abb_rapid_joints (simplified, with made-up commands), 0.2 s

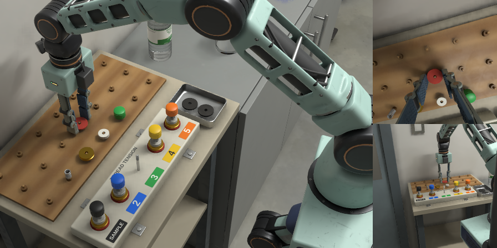R joints -9 44 -13 78 10 60 2, 622 8 37, 1 0 -100, -13 -99 0, 37. Torso joints 309. Camera 115 690 961, 22 -62 -76, -94 -35 1
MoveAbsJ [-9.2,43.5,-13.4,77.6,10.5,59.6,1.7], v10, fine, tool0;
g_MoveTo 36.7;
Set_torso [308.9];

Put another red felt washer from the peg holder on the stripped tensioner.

MoveAbsJ [-9.2,42.1,-13.6,76.6,10.1,61.9,1.9], v100, fine, tool0;
g_MoveTo 30.9;
